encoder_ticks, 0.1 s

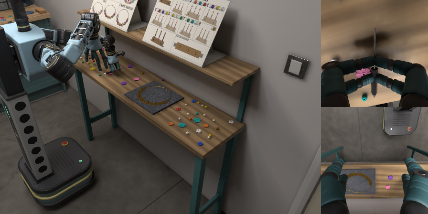R joints 65 110 -29 136 125 -109 -54, 251 -352 1071, 0 1 -100, 0 100 1, 112, tips 19 -66 131, 19 66 131, -19 66 131, -19 -66 131. L joints 68 -9 -72 55 -125 89 -47, 520 -96 819, 12 -3 -99, -28 -96 0, 0, tips 19 6 107, 19 -6 107, -19 -9 109, -19 9 109. Torso joints 635. Base. Camera -363 -1512 1706, 55 60 -58, 74 -67 1
2793,3300,1719,3594,3466,812,1438,112,19,-66,131,19,66,131,-19,66,131,-19,-66,131,2819,1941,1231,2679,623,3062,1518,0,19,6,107,19,-6,107,-19,-9,109,-19,9,109,635,0,0,2048

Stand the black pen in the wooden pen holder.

2792,3300,1720,3594,3466,812,1439,112,19,-66,131,19,66,131,-19,66,131,-19,-66,131,2813,1973,1228,2731,619,3066,1525,0,19,3,106,19,-1,105,-19,-2,104,-19,1,104,635,0,0,2048
